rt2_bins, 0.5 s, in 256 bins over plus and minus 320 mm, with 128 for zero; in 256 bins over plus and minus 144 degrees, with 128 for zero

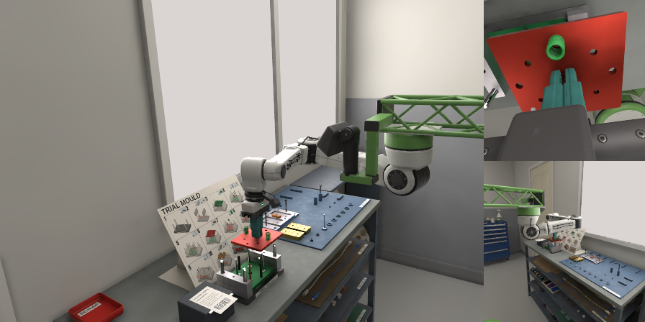R 721 296 153, 1 0 -100, 0 -100 0, 5. Base. Camera 58 1229 717, 58 -77 -26, -81 -59 -6

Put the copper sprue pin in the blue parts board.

0 131 82 128 128 128 128 255 128 128 128
